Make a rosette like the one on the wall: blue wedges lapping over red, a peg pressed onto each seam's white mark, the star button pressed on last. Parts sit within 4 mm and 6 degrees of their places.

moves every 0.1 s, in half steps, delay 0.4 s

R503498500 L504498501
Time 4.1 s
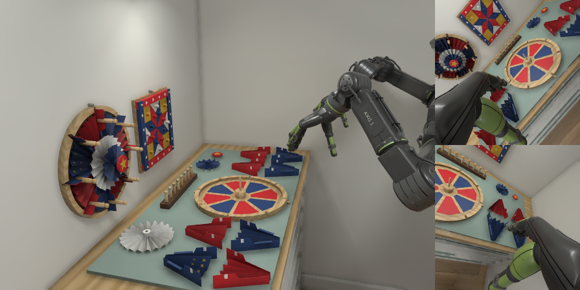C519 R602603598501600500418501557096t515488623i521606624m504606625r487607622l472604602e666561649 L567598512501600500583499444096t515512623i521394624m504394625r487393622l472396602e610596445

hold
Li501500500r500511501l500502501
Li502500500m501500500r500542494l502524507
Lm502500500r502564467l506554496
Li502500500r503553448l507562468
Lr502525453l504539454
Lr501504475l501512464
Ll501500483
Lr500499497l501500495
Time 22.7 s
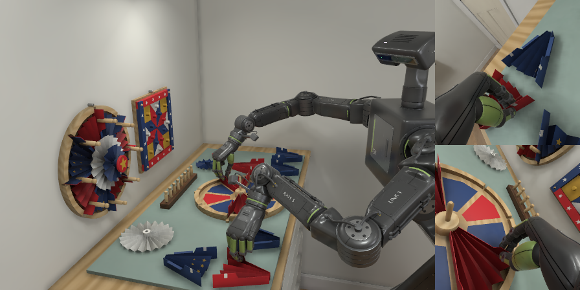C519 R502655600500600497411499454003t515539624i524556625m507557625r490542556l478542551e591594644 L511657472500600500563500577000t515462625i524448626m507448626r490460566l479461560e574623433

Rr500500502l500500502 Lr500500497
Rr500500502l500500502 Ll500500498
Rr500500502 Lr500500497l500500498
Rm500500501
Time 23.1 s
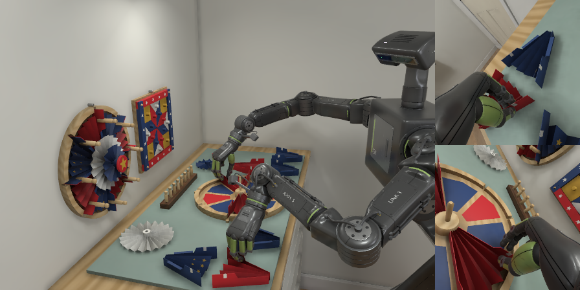C519 R502655600500600497411499454015t515532624i524561625m507562625r490540563l479539556e591594644 L510658472500600500563500577000t515461624i524449626m506449625r490460563l479461557e574623433

Lr500499497l500499498
R503498500
hold
R503484500500498500500 L502484501502504501500r499499499l500499498
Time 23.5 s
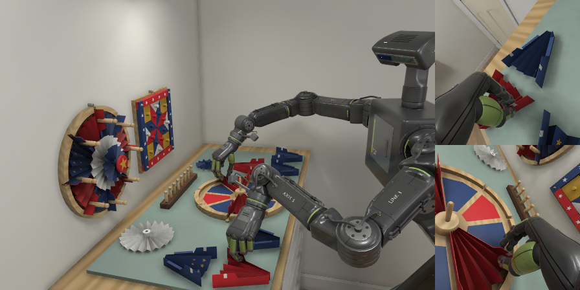C519 R502655600500600497411499454015t515531624i524561625m507562625r490540566l478539559e591594644 L510657472500600500563500577000t515461624i523450626m507449625r490460559l479460554e574623433

R503462500500496500500 L503460502502514501500
R513454516500484500500 L509434515500530500500e494466485
R534462540500464500500 L515418532500546500500r500499499e492458484
R552478567500450500500 L522418553500558500500
R562494583502446501500 L529426569500566500500
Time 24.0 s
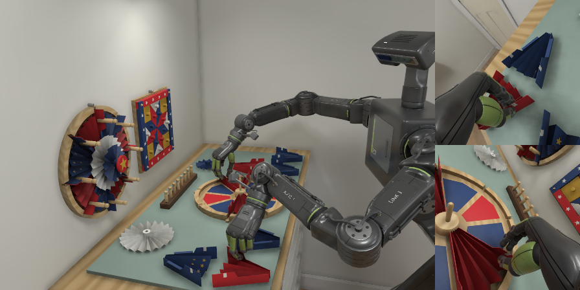C519 R502653601500600497412499453015t515531624i524561625m507562626r490540566l478539559e591593645 L510655472500600500565500576000t515461624i523450626m507449625r490458557l478459551e574623432

R565506588502448501500 L530440581500568500500
R567508589501450498500 L533450587500570500500
R565506588501452498500e526502513 L536460590500568500500
R565504588502450501500e518496509 L538464594500568500500
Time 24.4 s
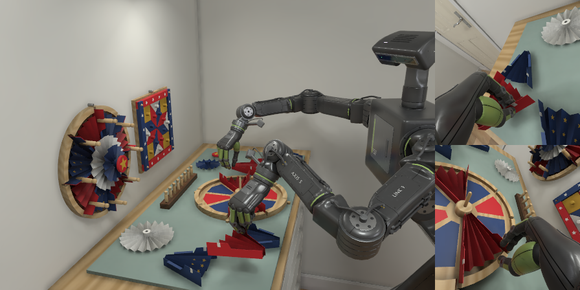C519 R510647611501600498428499430015t515531624i524561625m507562626r490540566l478539559e597593649 L514639481500600500589500546000t515461624i523450626m507449625r490458556l478458551e573615429

R567504586502450501500 L538470597500568500500
R565502585503448500500 L540474598502568501500
R554502571503450500500 L541478599500568500500
R535500546501458498500 L540482598500568500500e474490548
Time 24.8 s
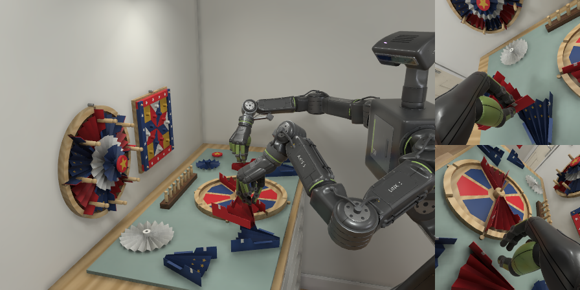C519 R524649631501600499459499409015t515531624i524561625m507562626r490540566l478539559e605595653 L521629501500600500600500495000t515461624i523450626m507449625r490457556l478458551e570611432

R520500523501472498500 L538488597501568498500
R509498507503486500500 L536492596503568500500
L538498594502568501500
R502498497501500498500 L537504591500568500500
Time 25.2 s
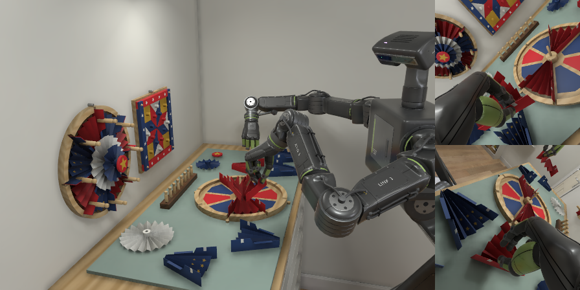C519 R537649648499600499495499400015t515531624i524561625m507562626r490540566l478539559e606596654 L530623523500600499584500445000t515461624i523450626m507449625r490457556l478458551e564610441

L535516587500568500500
L533532580502568501500
L528554568502566501500
L522576553500562500500t500488496i499505498m499505498
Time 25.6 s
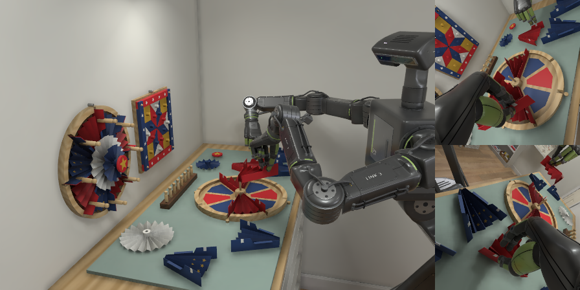C519 R538649650500600500505500400015t515531624i524561625m507562626r490540566l478539559e604596653 L538623544500600500545500411000t515461624i523450626m507449625r490457556l478458551e559609454

L515584535500552500500
L510576516502534501500
L503550502502518501500
L502520497
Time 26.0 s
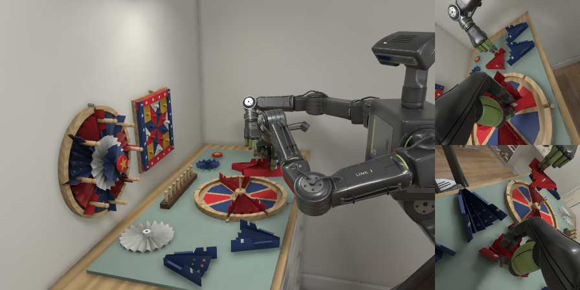C519 R538649650500600500504500400015t515531624i524561625m507562626r490540566l478539559e604596653 L545632562500600500495500400000t515461624i523450626m507449625r490457556l478458551e558612469

L502502497502502501500
hold
hold
R494500501 L502508494512498497500
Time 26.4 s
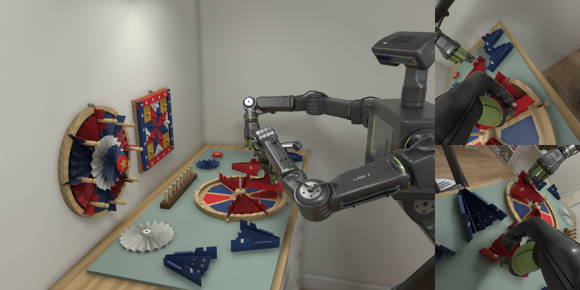C519 R538649650500600500504500400015t515531624i524561625m507562626r490540566l478539559e604596653 L546646566501600500473500404000t515461624i523449626m507449625r490457556l478458551e560620475

R488506503 L503520490522498495500
R490516500 L502528488517500495500
R497524498 L499526494
R503526500 L498520499
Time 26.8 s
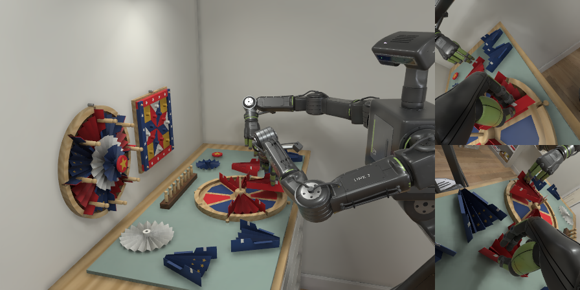C519 R538649650500600500504500400015t515531624i524561625m507562626r490540566l478539559e604596653 L546647566500600502472502404000t515461624i523449626m507449625r490457556l478458551e560620475

R503522500t500505500i500496500m500494500 L500516500
R502514497 L500510500
R502506497t500505500i500495500m500494499 L501504498t500491497i500504499m499504498
R502502497t500505500i500495500m500494499 L501500498t500497499i500501499m500502499
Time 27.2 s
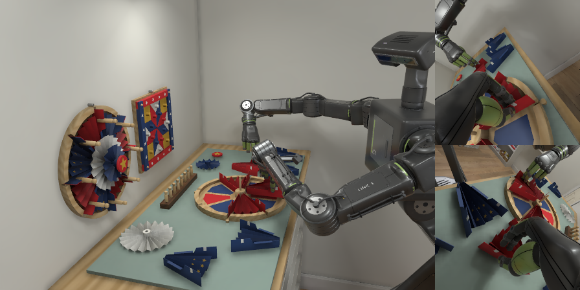C519 R536654651500600500504500400015t515531624i524561625m507562626r490540566l478539559e600597651 L546653564503599511473512404000t515461624i523449626m507449625r490457556l478458551e564627471

Rt500505500i500495500m500494500 L503498500t500501500i500499500m500499500
Rt500505500i500495500 Lt500503500i500496500m500497500
Rt500501500i499498500m500499500 Lt500504500i500492501m500494500
Rt500506498i499499499m499498498r500500499 Lt501508499i501486500m500490500r500500503l500501504
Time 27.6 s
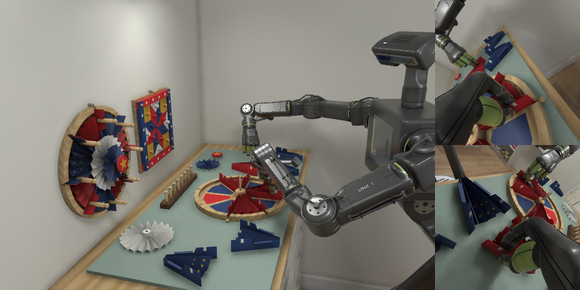C519 R536657651500600500504500400005t515536625i524557625m507555625r490540566l478539559e600599650 L546655565503599511473512404000t515461624i524449626m506449625r490457556l478458551e564628471

Rt501511496i498497498m499496497r500500497l501500498 Lt501507500i500487500r500501504l500501503
Rt501513495i499496498m499494497 L501498498t500502500i501490500r500502507l501502506
Ri499495498m500494497r500500497l501501497 Li500497499r500501504l500501503
Ri499494498m500493497r500500497 Lt500498500i500501499r500499504
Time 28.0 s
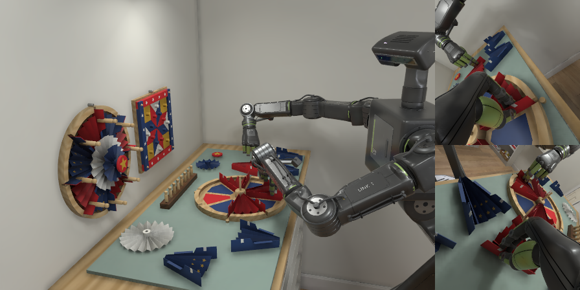C519 R536657651500600500504500400000t515539625i524553626m507552626r490540566l478539559e600599650 L546655565503599511473512404003t514465624i523448626m506445625r490457556l478458551e564628471

Rl500500498 Li500502499r500500502l500500502
R504496495r500500497l500500498 Lr500500502
Rt501512496l500500498
R502496497 Lr500501501l501500502
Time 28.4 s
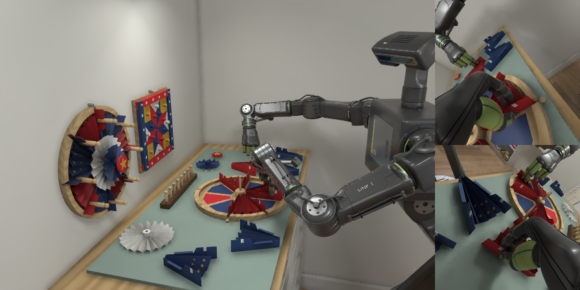C519 R536658651500600500504500400000t515541624i523553625m507552625r490540563l479540556e600599650 L546655565503599511473512404016t515469624i524437626m506438625r490459562l478460556e564628471

Rr500501497l500501498 Lr500501501
hold
Lr500500501
R502484494500508500500i499495498r499501499l500501498 L502484497500498500500
R499460489502522501500 L501460496
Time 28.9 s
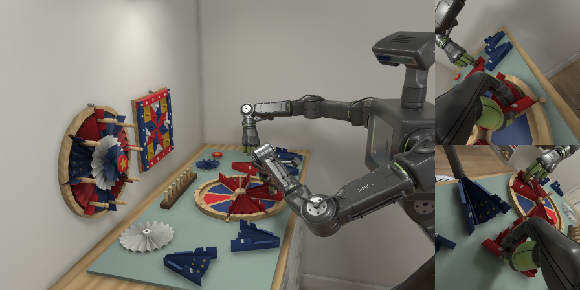C519 R536657651500600500504500400000t515540624i523552625m507551625r490540560l479540554e600599650 L546655565503599511473512404015t515468624i524438625m506438625r490459565l478460558e564628471

R492444475502538501500e538474523 L494452475499494502500
R481442457500552500500r500501499 L480462438497488500500
R471448436500562500500 L467480410496484499500
R464456420502568501500 L460494396494484501500e510488423
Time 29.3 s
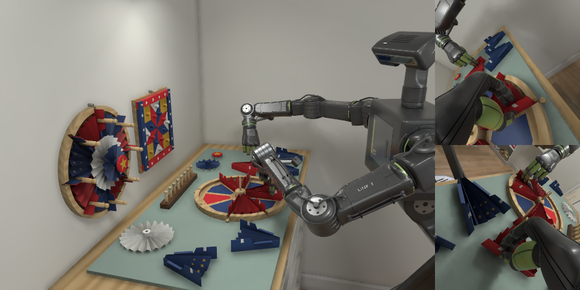C519 R536656650501600500502500400000t515540624i523552625m507551625r490541557l478541552e601599651 L546654565503599511474512404015t515468624i524438625m506438625r490460566l479461559e564628471

R459466411499570502500 L459502391496486502500
R454472404499572502500 L459502391497488500500
R454478404499570502500 L463506396496488499500
R454478404499566502500 L463504402496488499500
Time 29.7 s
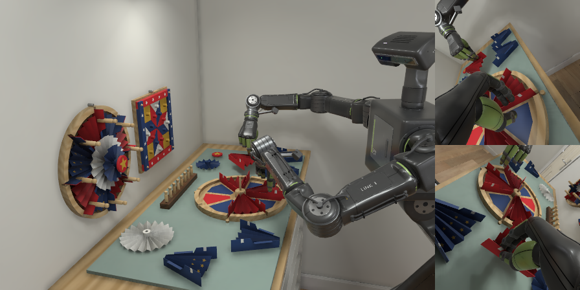C519 R531645642501600501466501406000t515540624i524552625m507551625r490542556l478542551e610594656 L541646554502600509481509402015t515468624i524438625m506438625r490460566l479460559e563625462

R455480405499564502500 L465504406496488499500
R457484407499562502500e441474468 L464502407496490502500
R455484405499562502500t500512496i499496499m498493496e425486456 L465502406496490502500e521488455
R453482401499566502500e411496439 L466502401496488499500e521482458
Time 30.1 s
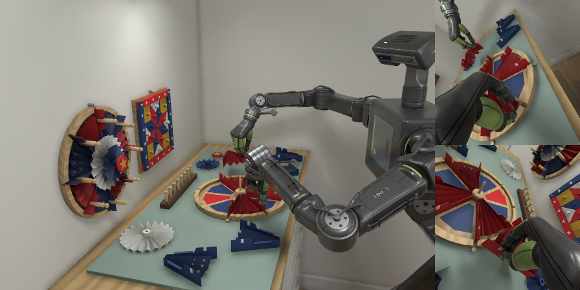C519 R521640622501600501423501436000t515540624i524552625m507551625r490542556l478542551e611591656 L532647530501600507491507401015t515468624i524438625m506438625r490460566l479460559e567623445

R450486399499570502500 L463500402496486499500
R449490398499574502500 L468502415494484501500
R452490400500574500500 L477498436494486501500
R455498405500572500500 L489498463497492500500
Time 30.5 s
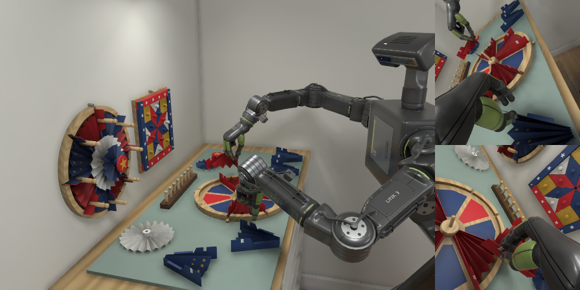C519 R511636601500600500403501478000t515540624i524553625m507551625r490542556l478542551e598587650 L524648510500600504500504400015t515468624i524438625m506438625r490460566l479460559e572622434

R459506411500572500500e425496356
R464522423500570500500e444506356
R470534435500566500500e459518355
R481550457500554500500
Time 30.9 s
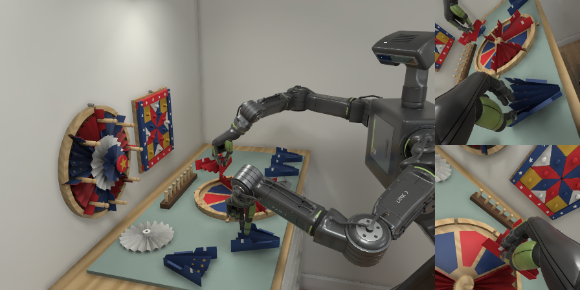C519 R499634579500600500405500530000t515541624i524553626m505551625r490542556l478542551e576585629 L516649491500600500511500401015t515468624i524438625m506438625r490460566l479460559e576619427

R492554478499540502500
R499536494499522502500
R503512502
hold
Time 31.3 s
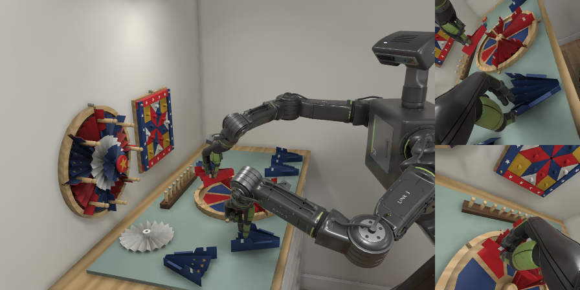C519 R490639562501600500433500574000t515541624i524553626m505551625r490542556l478542551e563587598 L515649490500600500512500401015t515468624i524438625m506438625r490460566l479460559e576619427

hold
hold
hold
hold
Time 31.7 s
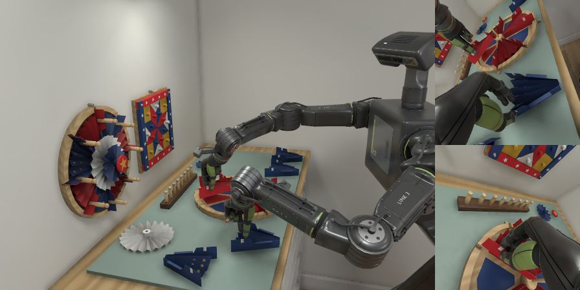C519 R489646559500600500448500586000t515541624i524553626m505551625r490542556l478542551e562592588 L516649490500600500512500401015t515468624i524438625m506438625r490460566l479460559e576619427

R501498506 L502498504
hold
hold
L503496502
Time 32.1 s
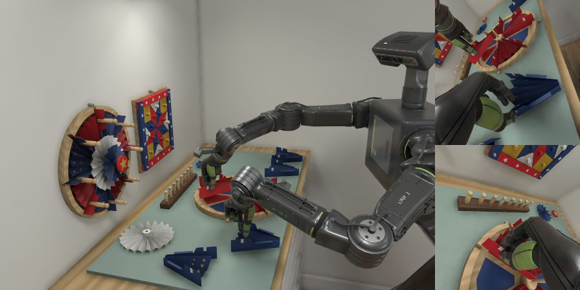C519 R489646559500600500448500585000t515541624i524553626m505551625r490542556l478542551e562592588 L516649490500600500512500401015t515468624i524438625m506438625r490460566l479460559e576619427

hold
R504504501502498504500t499512496i499494498m501494497 L504502501
R503514500507494511500 L506516499500498500500
R502522501508494512500 L507524498
R503526502505496507500 L506524499
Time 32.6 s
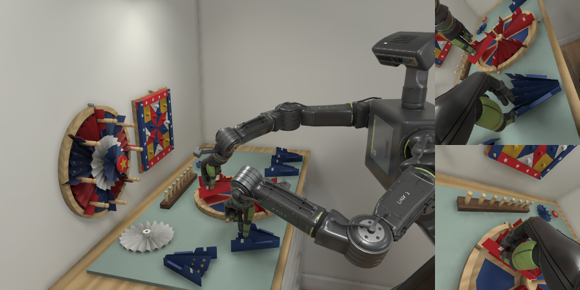C519 R489647559500600500448500585000t515541624i524553626m505551625r490542556l478542551e562592588 L516649490500600500512500401015t515468624i524438625m506438625r490460566l479460559e576619427

R506524502 L503520502t500496500i500505500m500505500
R508520503 L502512504
R506512502 L502506501t500496500i500505500m500505500
R505506504 Lt500496500i500505500m500506500
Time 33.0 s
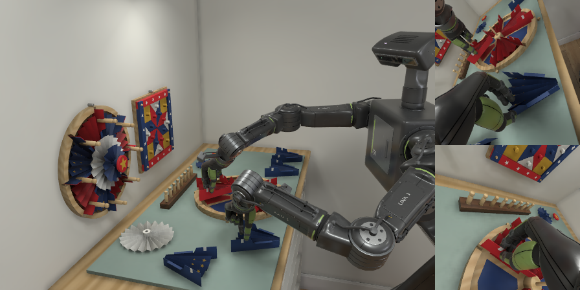C519 R488650559494600504446494584000t515540625i524552625m507551625r490542556l478542551e562594589 L516652490500600500513500401015t515468624i524438625m506438625r490460566l479460559e577620426

R503502502t500507497i499498499m499496498 Lt500496500i500505500m500505500
R502500504t500501500i500499500m500499500 Li500506500m500506500
Rt500498500i500502500m500502500 Lt500496501
Rt500496500i500504500m500504500 Lt500500499i500501500m500501500
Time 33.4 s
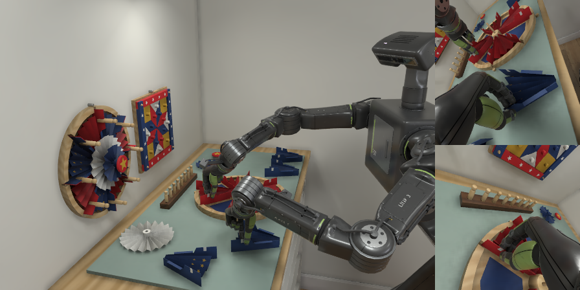C519 R489654559494600505445493583000t515540625i524552625m507551625r490542556l478542551e562596590 L516656490500600500513500401007t515465624i524443625m506443625r490460566l479460559e578622426

Rt500492500i501510500m500511500r500499502l500499501 Lt501494498i499502498m500502498r500500499l500500499
Rt500492499i500509500r500499504l500498504 Lt501490496i498505498m499504497r500500497l500500497
Rt500496500i500506500m500506500l501497504 Lt501487495i498506497m499506496
Rr500499506l501499505 Lr500500497
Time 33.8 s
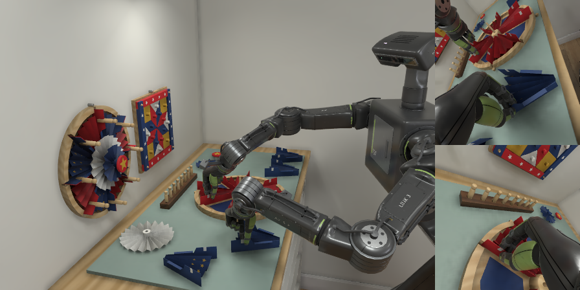C519 R489655560494600505445493583000t515538625i524553626m507552626r490542556l478542551e562597590 L516656490500600500513500401000t515462625i524448626m507448626r490460566l479460559e578622426

Rm499500500 Lr500500497l501499498
Rr500499505l500500502 Lm500505498l501499498
Rr500500502l500500502 Lr500500497l501499498
Rr500500502 L503496502r500500497l500500498
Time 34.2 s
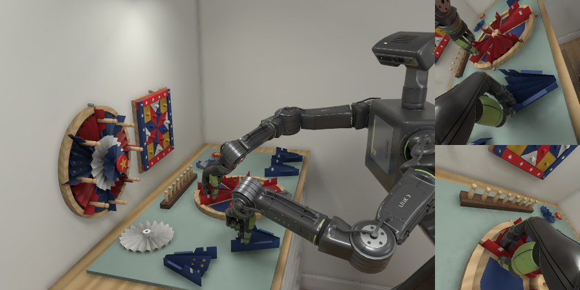C519 R489655560494600505445493583016t515531624i524562625m507562625r490541559l478540554e562597590 L516656490500600500513500401000t515460624i523449625m506449625r490460564l479460557e578622426

Rl500500502
Li499506498m499506497r500499497l500500498
hold
hold
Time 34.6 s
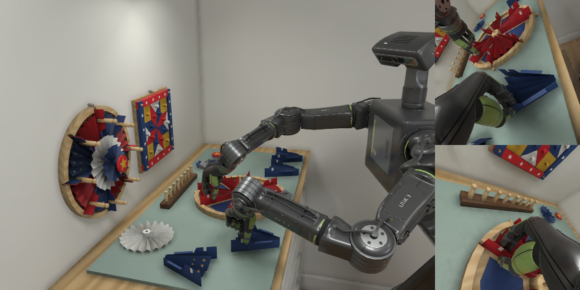C519 R489655560494600505445493583016t515532625i524562625m506562625r490540565l478539557e562597590 L516656490500600500513500401000t515460624i523449625m507449625r490460561l479459555e578622426

R503472502499496502500 L501484506500494500500r499499499l500499499
R508450509499488502500 L501470508500488500500
R526452531500472500500e510466574 L501460518499484502500
R544466553500456497500e526466615 L499456527500480500500r500499499l500500499e495490503
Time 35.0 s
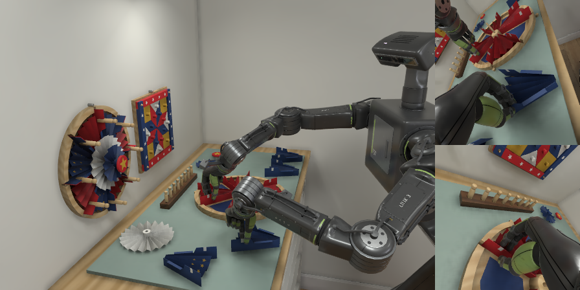C519 R489655560494600505445493583016t515532625i524562625m506562625r490540566l478539559e562597590 L516656490500600500513500401000t515460624i524449625m506449625r490459558l479459553e578622426

R561476574498448499500 L494456539500474500500e484486510
R577490587500446497500 L491462549500470500500e479486517
R585494593500446497500 L489464555500468500500
R588498595500448497500 L488472560500466500500
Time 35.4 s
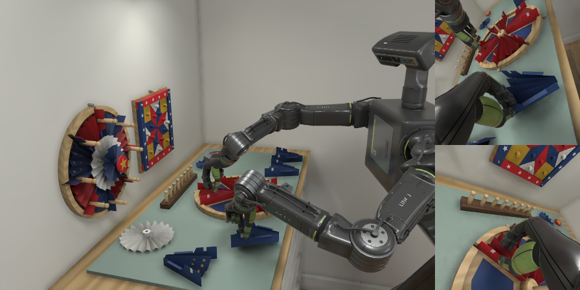C519 R491648562493600504436493577016t515532625i524562625m506562625r490540566l478539559e563592599 L516651491500600500520500402000t515460624i524449625m506449625r490458557l478458552e578620426

R586502594500450497500 L489478562502468501500
R585504596500452497500 L489484562502468501500
R585504596502454497500 L489488562500468500500
R586504594502454497500 L489490562500468500500
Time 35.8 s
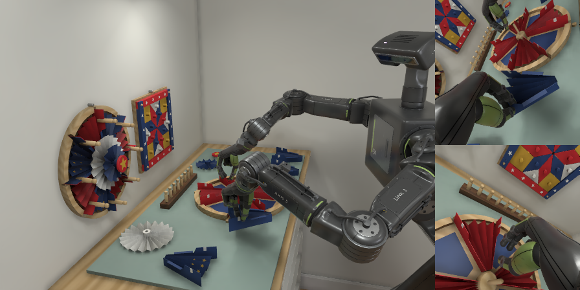C519 R507645580494600501411494545016t515532625i524562625m506562625r490540566l478539559e578588631 L514642501500600500541500409000t515460624i524449625m506449625r490458556l478459551e573617430

R586506594502452497500 L487492564500466500500
R586506594502452497500 L489498562500466500500
R581504590502452497500 L487500558502468501500
R578502585502452497500 L489502555502468501500
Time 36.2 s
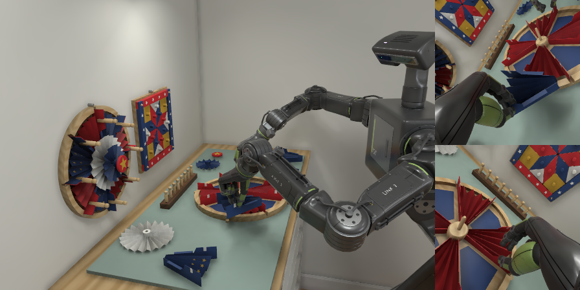C519 R526646600496600499401496510016t515532625i524562625m506562625r490540566l478539559e606590654 L511639515500600500562500422000t515460624i524449625m506449625r490458556l478459551e567616439

R576504581502452497500 L490502551502468501500
R573504579502448497500e569510494 L491504547499468502500
R568502572502446497500e548514495 L492506539499470502500e488492554
R551500551501450498500 L494504526500474500500
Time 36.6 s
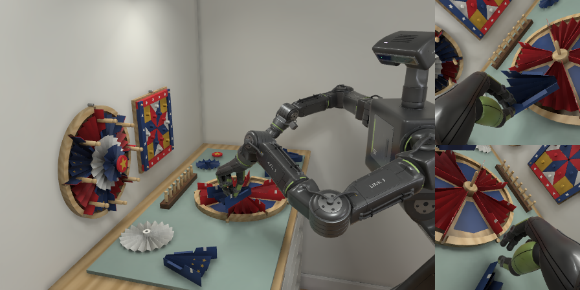C519 R545648621498600498403498475016t515532625i524562625m506562625r490540566l478539559e637591662 L508639530500600500580500440000t515460624i524449625m506449625r490458556l478459551e562615452

R532498531501460498500 L497500513502480501500
R514498511501478498500 L499502504502490501500
R503496500503492500500 L501500498
L502498497500500500500
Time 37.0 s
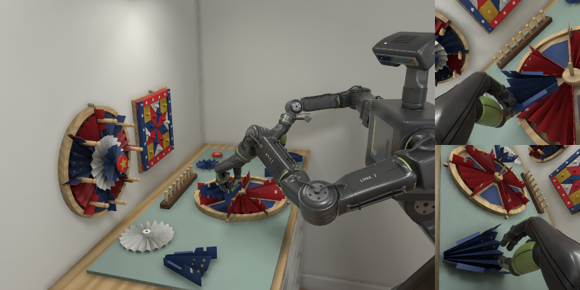C519 R560649639500600499419499441016t515532625i524562625m506562625r490540566l478539559e653594661 L506640540500600500592500461000t515460624i524449625m506449625r490458556l478459551e559615464

hold
hold
hold
R502498497 L502496497
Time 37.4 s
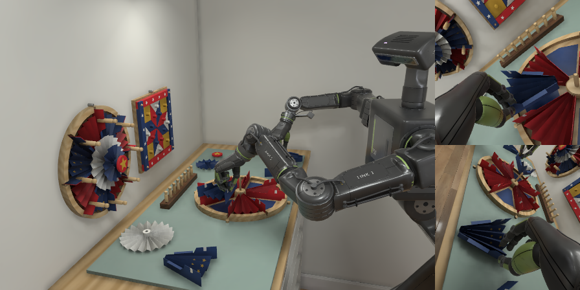C519 R564649643500600500432500427016t515532625i524562625m506562625r490540566l478539559e653594661 L505641543500600500595500470000t515460624i524449625m506449625r490458556l478459551e559614467

hold
R502498497 L501498496
hold
L502498497
hold
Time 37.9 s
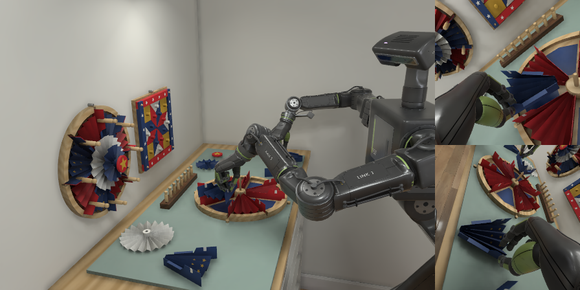C519 R564649643500600500432500427016t515532625i524562625m506562625r490540566l478539559e653594661 L505641543500600500595500470000t515460624i524449625m506449625r490458556l478459551e559614467

R498500499 L504504498502498507500
R490502500500498500500 L508516499503496518500
R488510498 L510528497503496518500
R494518498 L507536498503498510500
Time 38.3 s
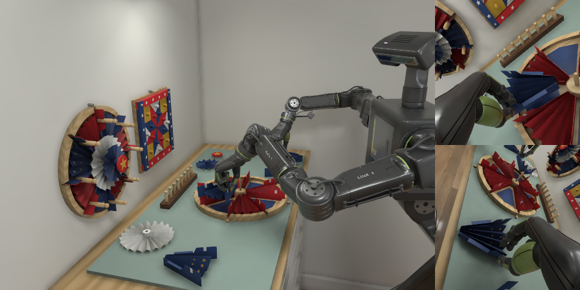C519 R564649643500600500432500427016t515532625i524562625m506562625r490540566l478539559e653594661 L505641542500600500595500470000t515460624i524449625m506449625r490458556l478459551e559614467

R501522498 L506532502
R504522498t500502500i500499500m500499500 L509520507
R502518497t500506500i500495500m500495500 L510510510
R501510498 L511506509
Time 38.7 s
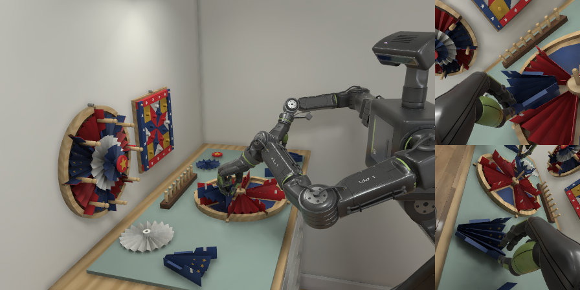C519 R562651643500600500432500426016t515532625i524562625m506562625r490540566l478539559e651593661 L506645542490599502596510472000t515460624i524449625m506449625r490458556l478459551e560618465

R501504498t500506500i500495500m500495500 L509508505
Rt500506500i500494500m500495500 L506508502m499505498r500499500
Rt500506500i500495500m500495500 L502504501t501495498i499503499m500502499
Ri500494500m500495500 Lt500501500i500499500m501500500r500501500
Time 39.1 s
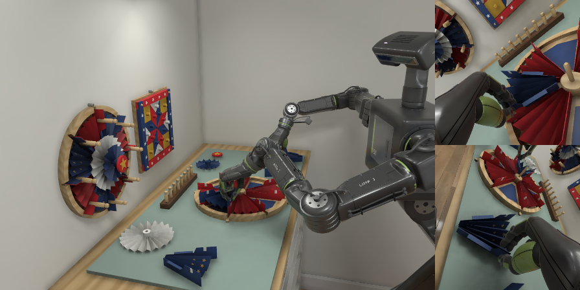C519 R562656643500600500432500426010t515535625i524560626m506559626r490540566l478539559e650593661 L507650544489599502595511472000t515460624i524449625m506449625r490458556l478459551e562622465

Rt500506498i499498499m500498499 Lt500502500i500497500m500498500r500501500
Rt501511496i498496498m500497498r500500498l501500498 Lt500504500i500495500m500495500
Rt502515494i498495497m499495496r500500497 Lt501507500i500490500m500490500r500501502l500501501
Rl501501497 Li500492500m500491500r500501504l500501503
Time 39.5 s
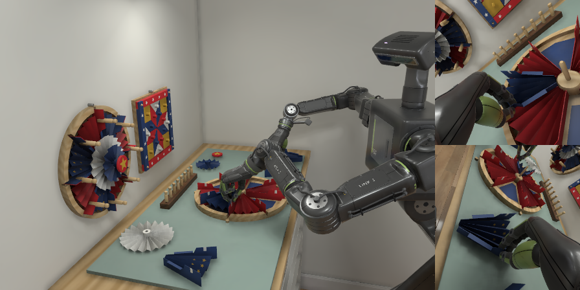C519 R562656643500600500432500426000t515540625i524554626m506554626r490540566l478539559e650593662 L507652545489599502596511473000t515461624i524449625m506449625r490457556l478459551e562623466

Ri499493497m499493496r500500497 Lt500503500m500494500l501502506
Rm500493497r500500497l501500498 Lr500501507
Rl500500498 Lr500501505
Rr500500497l500500498 Lt500500501r500500504l500500502
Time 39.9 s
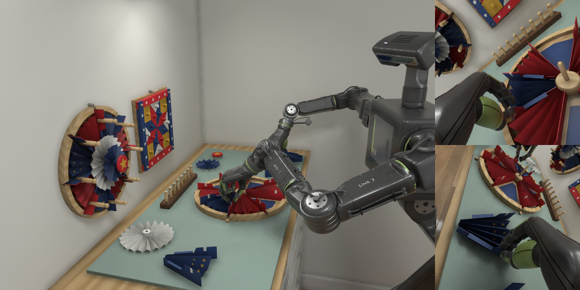C519 R562657643500600500432500426000t515542624i524554626m506554625r490540564l479539557e650593661 L508652545489599502595511472010t515466624i524442625m507442625r490459557l478459551e562623466

Lr500500502l500500502
Rt501513495r500501497l500501498 Lr500500502
Ll500500502
hold
